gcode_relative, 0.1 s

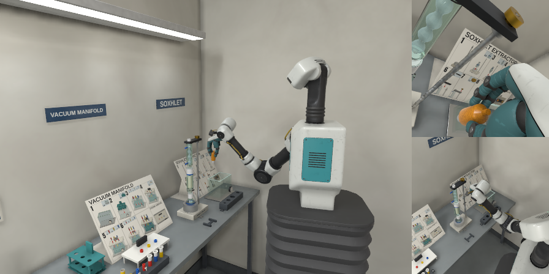R 491 -436 369, 5 -13 -99, 81 -58 12, 18, tips 15 28 124, 24 61 125, 6 62 125, -10 42 56, -22 42 51. Base. Camera 90 1046 766, 28 -94 -19, -96 -29 -1

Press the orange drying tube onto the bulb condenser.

G91 G1 X8.5 Y7.1 Z22.8 A-1.1 B-0.1 C-0.5 S3.4
